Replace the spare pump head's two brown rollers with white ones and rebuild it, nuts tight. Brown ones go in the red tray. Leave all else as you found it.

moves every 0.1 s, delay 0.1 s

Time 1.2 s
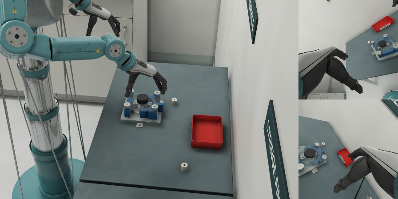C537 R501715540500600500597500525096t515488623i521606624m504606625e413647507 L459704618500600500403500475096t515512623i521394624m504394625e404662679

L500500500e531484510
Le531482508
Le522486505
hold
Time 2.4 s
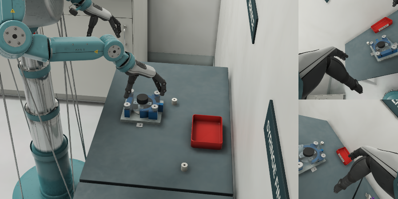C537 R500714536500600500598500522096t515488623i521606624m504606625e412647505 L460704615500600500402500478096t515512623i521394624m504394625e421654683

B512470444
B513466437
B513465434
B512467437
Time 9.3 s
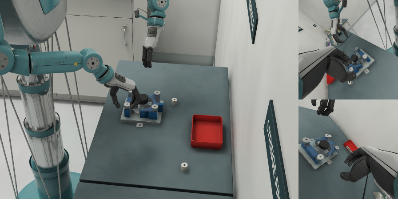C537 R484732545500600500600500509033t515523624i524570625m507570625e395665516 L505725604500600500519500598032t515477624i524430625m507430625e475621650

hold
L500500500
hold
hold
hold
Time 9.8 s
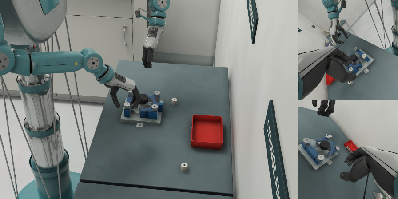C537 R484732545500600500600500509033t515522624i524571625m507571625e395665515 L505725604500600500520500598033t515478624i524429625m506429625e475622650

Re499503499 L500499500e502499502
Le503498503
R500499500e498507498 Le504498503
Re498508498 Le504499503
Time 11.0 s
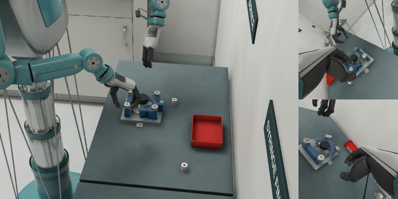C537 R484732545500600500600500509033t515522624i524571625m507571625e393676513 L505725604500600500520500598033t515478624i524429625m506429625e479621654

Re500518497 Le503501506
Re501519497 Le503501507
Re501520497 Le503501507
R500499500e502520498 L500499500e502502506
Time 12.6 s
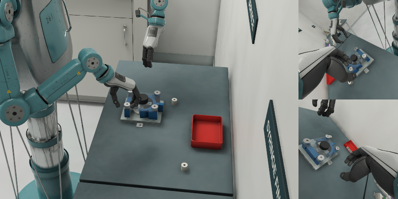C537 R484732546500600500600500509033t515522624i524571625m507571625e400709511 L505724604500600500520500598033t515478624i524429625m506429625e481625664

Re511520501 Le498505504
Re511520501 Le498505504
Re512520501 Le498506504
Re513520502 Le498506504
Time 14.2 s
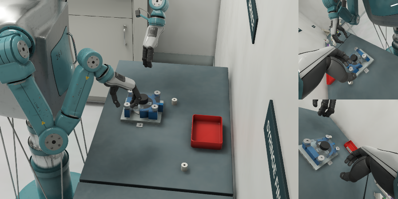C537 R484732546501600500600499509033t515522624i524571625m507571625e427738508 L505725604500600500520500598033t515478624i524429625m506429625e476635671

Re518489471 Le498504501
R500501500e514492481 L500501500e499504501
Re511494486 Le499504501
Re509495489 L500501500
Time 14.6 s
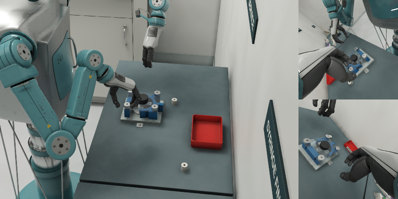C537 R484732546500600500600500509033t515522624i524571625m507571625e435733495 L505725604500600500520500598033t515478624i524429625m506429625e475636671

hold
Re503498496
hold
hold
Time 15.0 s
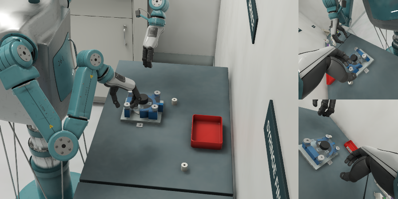C537 R484732546500600500600500509033t515522624i524571625m507571625e438731492 L505725604500600500520500598033t515478624i524429625m506429625e475637672

hold
hold
L501500496498500499500
L503498489495500498500e502503499
L506496482492500497500e504505497
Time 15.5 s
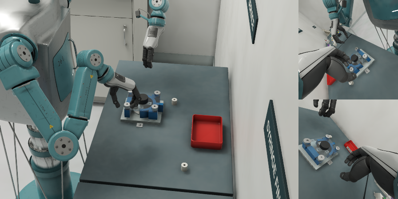C537 R484732546500600500600500509033t515522624i524571625m507571625e438731492 L505724602501600498520502598033t515478624i524429625m506429625e475638672

L509494475488500495500e505508499
L512492469485499493500e507512500
L517490466483497491500e508514500
L521487464482495490500e509517500
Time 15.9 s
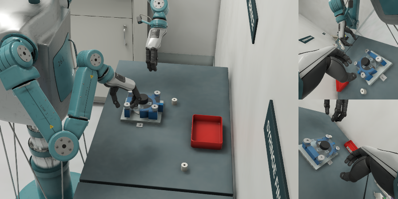C537 R484732546500600500600500509033t515522624i524571625m507571625e439732492 L510721590510598480520518596033t515478624i524429625m506429625e477640671

L526486465483493489500e509519501
L530486469484490488500e509521501
L533487475487487488500e509522500
L535492482491485489500e509525501
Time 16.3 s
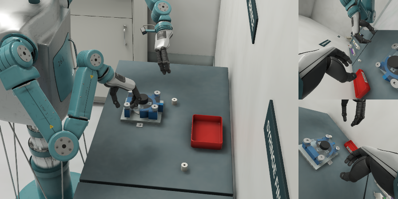C537 R484732545500600500600500509033t515522624i524571625m507571625e439732492 L523715576529587461513537592033t515478624i524429625m506429625e481648670

L535498490495483491500e508526501
Re499499499 L532505498500483494500e507527502
L526513505505485498500e506527502
L520519511510488501500e505526502
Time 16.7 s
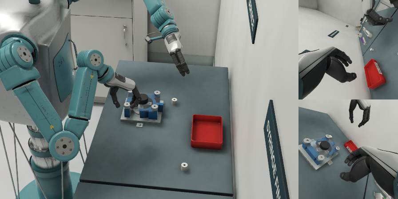C537 R484732546500600500600500509033t515522624i524571625m507571625e439732492 L537715573547582467496540592033t515478624i524429625m506429625e484657670

L511525515514491505500e504525502
L501526517516496508500e503522501
L491525518517502511500e502518501
L482521517517508512500e501511500
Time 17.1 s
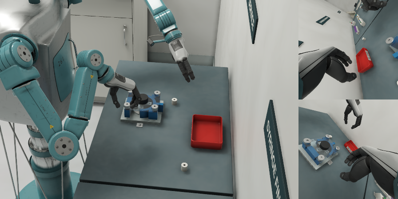C537 R484732546500600500600500509033t515522624i524571625m507571625e439731492 L540725580541591489484519597033t515478624i524429625m506429625e486667671

L475517515516513514500e501510499
L471510512513516515500e501507498
L468505509509519515500e501504497
L468500507506520513500
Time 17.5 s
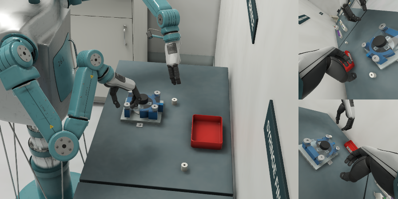C537 R484732546500600500600500509033t515522624i524571625m507571625e439731492 L528732586521598502502497600033t515478624i524429625m506429625e486672671

L471496505503519512500
L475495504500517511500e501504498
L480494503499514509500e501501498
L485494502499511506500
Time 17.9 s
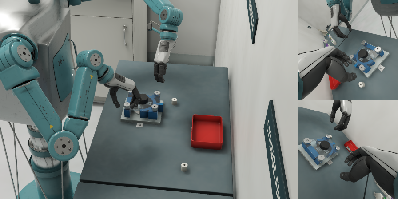C537 R484732546500600500600500509033t515522624i524571625m507571625e439731492 L516730588505600502529497596033t515478624i524429625m506429625e487674670

L490495501499507504500
hold
hold
hold
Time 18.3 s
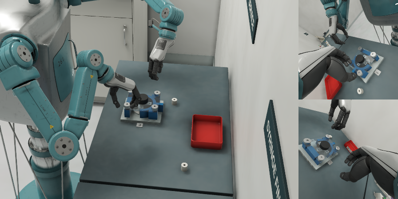C537 R484732546500600500600500509033t515522624i524571625m507571625e439731492 L512729589500600500537500593033t515478624i524429625m506429625e487674670

R500501501 L500500500500501500500
R500501508e506496501 L500501500500507500500
R501502519e515490503 L500503499500514500500
R502503534501501500500e529481508 L501505498500526500500
R502506545501502500500e538476515 L501507497500538500500
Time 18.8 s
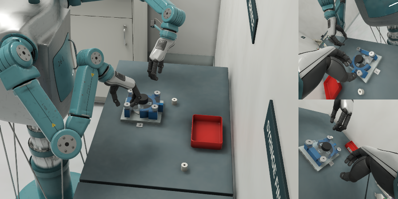C537 R484733549500600500600500509033t515522624i524571625m507571625e442729492 L512729589500600500546500589033t515478624i524429625m506429625e488675667

R502511542500502500500e532479517 L501508496500545500500
R501517531500502500500e517491515 L501510496500547499500
R499526516e499504505 L500512496500548499500
R499531506e488510496 L500518496501545500500
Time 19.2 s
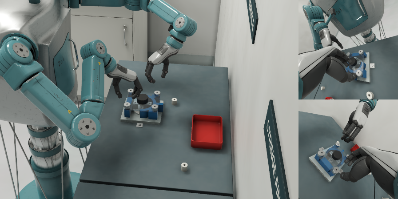C537 R484737566500600499600500506033t515522624i524571625m507571625e454722499 L513732587500600499589500546033t515478624i524429625m506429625e490679648

R500527500e487509493 L501528497501532500500
R500519500 L501536498501516499500
R500510501 L501532501500506499500
L501521501
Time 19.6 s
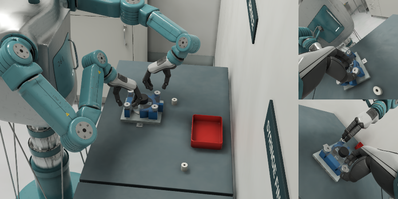C537 R484748567500600500600500506033t515522624i524571625m507571625e450725498 L513744586499600500600501500033t515478624i524429625m506429625e488684629

L500510500
hold
hold
hold
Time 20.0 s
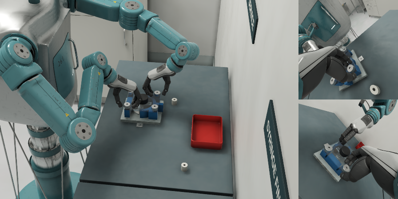C537 R484749567500600500600500506033t515522624i524571625m507571625e449726497 L513749586500600500600500499033t515478624i524429625m506429625e487687628

hold
R501500499t500503500i500497500m500498500 Lt500497500i500502500m500502500
R501500499500499501500t500508500i500492500m500492500 Lt500492500i500508500m500508500
Rt500512500i500488500m500488500 L501500500500499500500t500488500i500512500m500511500
R500500500500499500500t500502500i500499500m500499500 L501501499500498500500t500497500i500503500m500502500
R500500500500498500500t500506498i499499499m500499499 L500501499500497500500t500496499i499501499m500501499
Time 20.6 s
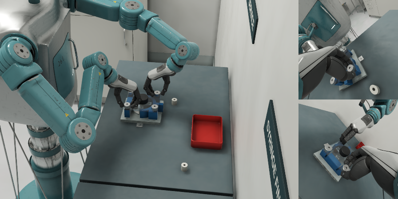C537 R484749567500600500600500507020t515528625i524564626m507564625e449726497 L513749586500600500600500499020t515471624i524436626m506435625e487687628

R500500500500494500500t501513496i499496498m499497498 L500501500500495500500t501490497i499504498m500503498
R501500500500483500500t501516495i499493498m499494497 L500501500500483500500t501485495i499508497m500507497
R501500500500470500500 L500500500500470500500e507499535
R501500500500456500500t501516495i499492498m500494498 L500500500500457500500t502485496i499508498m500507498
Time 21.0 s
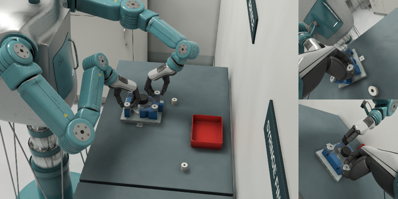C537 R484749567499600500598501519018t516530624i523563625m506563624e449724494 L513749586500600500599500512017t515469624i524436625m506436624e488688631

R501499500501447500500 L500500500500448500500e504498563
R501500500501444500500 L500500500499444500500
R501500500501445500500 L500500500499444500500t502485495
R501499500501448500500 L500500499499448500500e493488547
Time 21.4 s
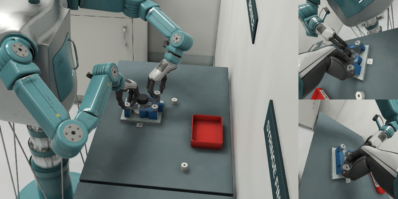C537 R484749567499600499562501578017t516531624i524563625m506562624e447714480 L513749586501600501568499574017t515468624i525437625m507437625e489687656

R501499500501451500500 L500500499499452500500
R501499500501457500500 L500500499499457500500e496471521
R501500500501465500500 L501500499499464500500
R501500500500470500500 L501500499499470501500
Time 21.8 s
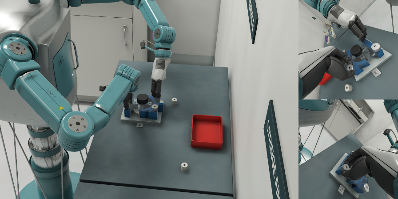C537 R484749567500600500497500600017t516531624i524563625m506562624e453707481 L513749587501600501504499600017t515469624i525437625m507437625e486679671

R501499500500472500500t500515496 L500500499499473501500
R500500500500472500500 L500500499500473501500e499491501
R500500500500469499500 L499501498500469500500e498519509
R500500501500466499500 L500501499500465500500e497539511
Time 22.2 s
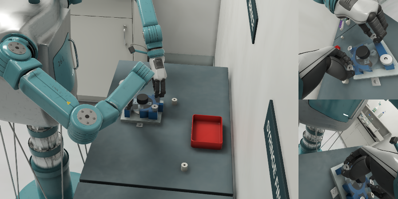C537 R484749567499600500456499590017t516531624i524563625m506563625e459706489 L512749586500600501463499593016t515469624i524437625m507437625e486670671

R500500501500465500500 L501500499499463500500t505485495
R500500500500464500500 L502500499500463500500
R500500500499465500500 L501500499500464499500
R500500500499477500500 L501500499500476499500
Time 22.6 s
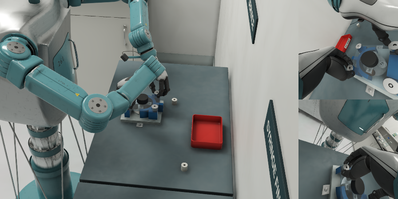C537 R484749567500600501417499556017t516531624i524563625m506563625e465704500 L512749586500600500422500563017t515469624i524438625m507437625e486682672

R500500500
R500500500500499499500t499515495 L501500499500498500500
hold
hold
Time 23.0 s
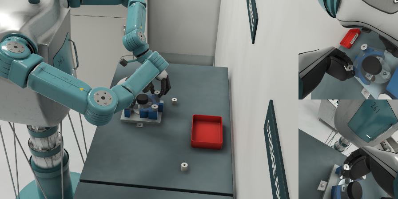C537 R484749567500600500408500539017t516531624i524563625m506563625e468703505 L512749586500600500411501545017t515470624i524438625m507438624e486685670

Rt500508498i499496499m500497499 Lt502491498i499503499m500503499
R500500500500503500500t500501500i500499500m500499500 L501500499501503500500t500499500i500501500m500501500
R500500500500516500500t500499500i500501500m500501500 L501500499501516500500t500501500i500499500m500499500
R500500500500529500500t500499500i500502500m500502500 L501500500500528501500t500501500i500498500m500498500
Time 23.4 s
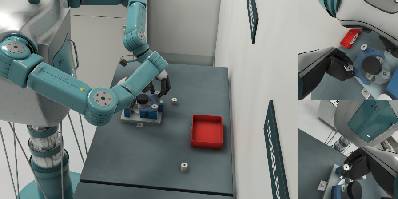C537 R484749567500600500408500540018t516530624i524563626m506563625e468703504 L512749586501600500412501547018t515471624i524438625m507437625e486685670

R500500499500534500500t500498500i500502500m500502500 L500501500500534501500t500501500i500497500m500497500e497483513
R500500499500535500500t501498500i500503500m500502500 L500501501500536500500t500502500i500497500m500497500
R500501499500535500500t501497500m500502500e483502472 L501501501500536500500
R501500500501534500500 L502500501500534500500t499502499
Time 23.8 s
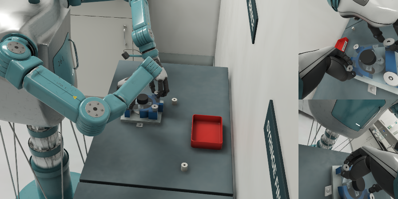C537 R484749567500600500436501577023t515528624i524566626m506566625e462706494 L512749586500600500442500581023t516473624i524435625m507434625e485679674

R500500500501532501500t500499500i500501500m500502500 L502500500500531500500i500499500
R499500500501531501500 L501500500500531500500i500499500m500499500
R500500500500531500500t499500500 L500500499500532500500t500500501i500498500e500530496
R500500500500537500500 L499500499500538500500t500500501e499544489
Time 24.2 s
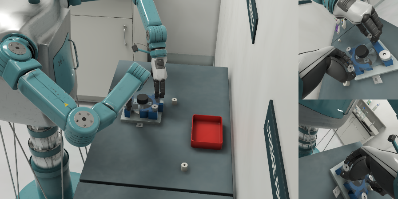C537 R484749567500600500479500598027t516526624i524568626m506568625e455706484 L513749586500600500485500599026t515475624i524434625m507433625e486677673

R499500500500544500500e482509486 L500500501500544500500m500499500e501540476
R499500499500549501500 L500500501500550500500
R500500499500553501500 L500501500500554500500
R501500500500556500500 L500500499500556499500
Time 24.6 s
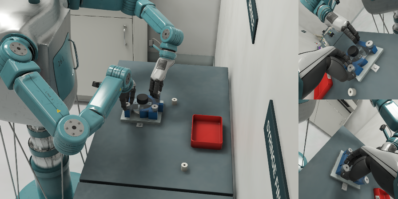C537 R484749567500600499539501592027t515526624i524568626m506568625e448710479 L513749586500600500545500589028t515475625i524432625m507432625e487692664

R501500501500558499500 L500500499501557499500e504490433
R501499501501555499500 L500500500501554499500
R500499500501547499500 L501499500501547499500
R500500500500533500500 L501499500501534499500
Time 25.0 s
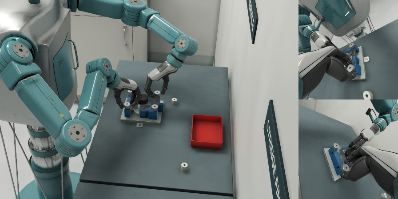C537 R484749567500600501594500535027t515526624i524568626m506568625e448720488 L512749586499600499596501529028t515475625i524432625m507432625e489691638

R500501501499516501500 L501499501502517498500
hold
R500501500499501500500 L502500501501500499500
hold
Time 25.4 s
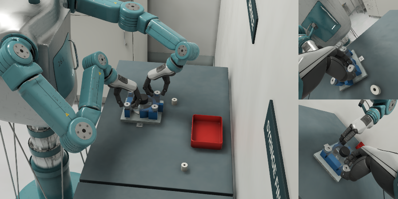C537 R484749567500600501600500506027t515526624i524568626m506568625e450725497 L512749586500600500600500499028t515475625i524432625m507432625e487689628

hold
R500500500500499500500t500503500i500497500m500498500 Lt500497500i500501501m500501501
R500500500499498500500t500506500i500494500m500493500 L500501500500499500500t500494500i500506501m500507501
R500500500499497500500m500496500 L500501500500498500500i500510500m500507500
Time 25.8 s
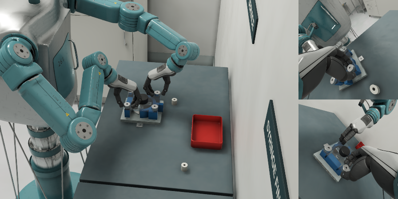C537 R484749567500600500600500506026t515526624i524567626m506568625e450725497 L513749586500600500600500499027t515474625i524432625m507432625e487689627

R500500500500494500500t500500499i500494500m500495500 L500500500500494500500t500495500i499507500m500506500
R500500500500483500500t500501500i500499500m501500500 L501501500500483499500t500497499i499502499m500502499e505499520
R500500500500470500500t500508498i499496499m500497499 L501501500500470499500t501490497i499504498m499504498
R500500500500456500500t501515496i499494497m500495497 L501501500500456500500t502484495i498508497m499507496
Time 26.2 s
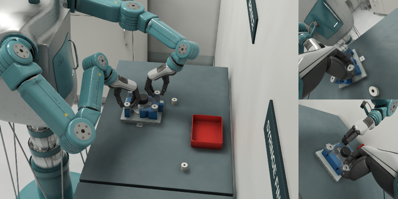C537 R484749567500600500598500518020t515528624i524563626m506563625e449723493 L513749586500600500599500511019t515471625i524437626m507437626e488689631

R500500500500447501500t501519495i498491497m499493497 L501501500499447500500t502483494i498509497m499509496e503505564
R500500500500444501500t501517495 L500500500499444500500i498510497
R501500500501445500500 L500500500499444500500t502484495
R501500500502449500500m500493497 L500500500499447500500e491494551
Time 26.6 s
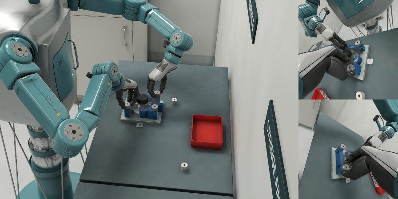C537 R484749567500600498562502579017t515531624i524563626m506562625e448713480 L513749586501600501568499573016t514469624i524437625m506438625e488691655

R501500500501452500500i499491497 L500500500499451500500
R501500500500455500500 L501500499499455500500e495479527
R501500500500460500500 L501500500499460500500
R501500500500463500500 L500500500499464500500e497487512
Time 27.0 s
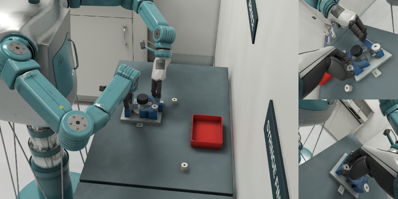C537 R484749567500600500496500600017t516531624i524563625m506562624e453706481 L513749586501600501503499600016t514469624i524438625m506438625e485686672

R500500500500463500500 L499501499499464501500e495509510
R500500500499460500500 L499501499500461501500e493531506
R500500500499457500500 L500500499500457500500e492544499
R500500500499457500500 L501500500500456499500
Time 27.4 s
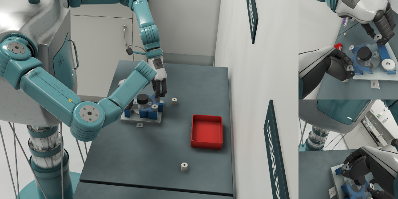C537 R484749567500600501444499583017t516531624i524563625m506562625e461704491 L512749586500600501451499587016t513469624i524438625m506438625e483688677

R500500500499460500500 L501500500499459499500t505483495i498508498
R500500500499470500500 L501500499499470500500
R500500500499485500500 L501500499500485500500
L501500499501495500500
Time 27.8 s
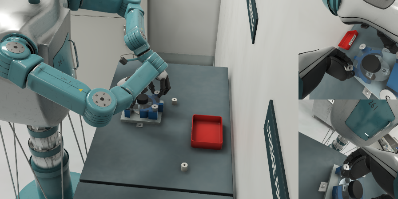C537 R484749567500600500409499542017t516531624i524563625m506562625e468702503 L512749586500600499413501549016t514469624i524438626m506438625e482699672

hold
hold
Rt500512497i499493498m500495499 Lt503487496i499506498m500505498
R500500500500503500500t500504499i500498499m500498499 L501500499500504500500t501496499i500502499m500502499
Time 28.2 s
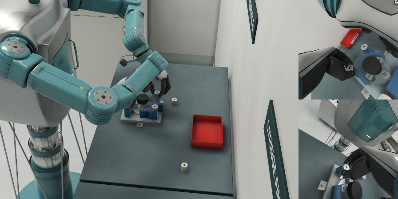C537 R484749567500600500408500539017t516531624i524563625m506562625e468702505 L512749586501600500411501545016t514470624i524438626m506438625e483699671

R500500500500515500500t500499500i500501500m500501500 L501500500500516500500t500501500i500499500m500499500
R500500500500529500500t500499500i500501500 L500500500501529501500t500501500i500498500m500498500
R500500499500538500500t500498500i500502500m500502500 L500501500501538501500t500501500i500498500m500498500
R500500499500542500500t501498500i500502500m500502500 L500501500501542501500t500502500i500498500m500497500e501481510
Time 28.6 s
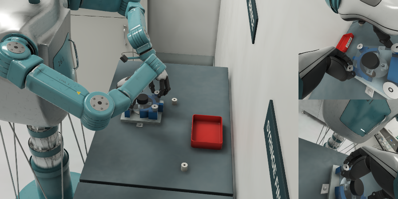C537 R484749567500600500423500563020t515529625i525564626m506564625e466703500 L512749586500600500428500569021t515472624i524436626m506437625e482697674

R500500499500542500500t501497500i499504500m500504500 L501500501500542500500t500504500i500496500m500496500
R500500500501541500500m500503500 L501500500499541500500t500503500i500495500m500497500
R500500500501541500500t500498500 L501500500499541500500t500501500
R499500500500542500500 L500500500500542500500
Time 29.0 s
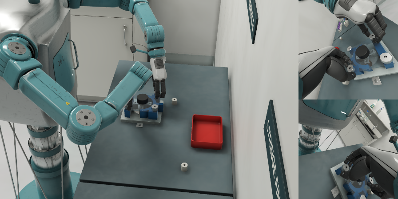C537 R484749567500600500473500596027t516526625i524568626m506568625e457706487 L513749586500600500480500598028t515475624i524432625m506433625e483691676

R499500500500545501500t499499500 L500500500500545500500
R499500500501547501500 L500500499500549500500
R499500500501550500500e485516496 L499500499500551500500m500499500
R500500500500552500500 L499500499500553500500i500501500
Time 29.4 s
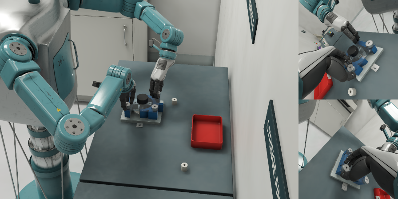C537 R484749567500600500538501592028t515525625i524569626m506568625e449708479 L513749586500600500545500589028t515475624i524431625m506433625e486694666

R501500501500555500500 L500500500500555500500m501499500e507491439
R502500500500557500500 L501500500501557499500
R501499500500552499500 L501500500501551499500
R500499500500543499500 L500500500501542499500
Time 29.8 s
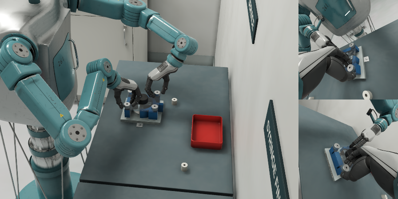C537 R484749567499600500593500538028t515525625i524569626m506568625e448718486 L513749586500600499595500530028t515475624i524432625m506432625e489692642

R500500500499527500500 L500500501501526499500
L501500500501511499500
R500501500499502500500
hold
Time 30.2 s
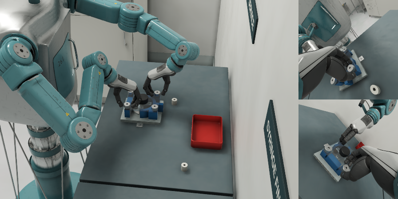C537 R484749567500600500600500506028t515525625i524569626m506568625e450725497 L513749586500600500600500499028t515475624i524432625m507432625e487690627

R500500500 L500500500
Rt500505500i500495500m501496500 Lt500495500i500505500m500504500
Rt500506500i500494500m501491500 L500500501500499500500m500510500
R500500500500498500500i500494500m500496500 L500500501500498500500t500495500i500506500m500504500
